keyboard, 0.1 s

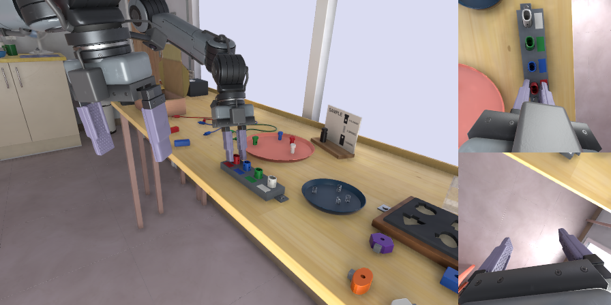R -136 148 350, 11 99 5, 93 -8 -36, 94. L 21 277 603, 10 95 -31, -95 0 -31, 22. Base. Camera 312, 1 41 91, 100 -1 0

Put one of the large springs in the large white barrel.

L> r8
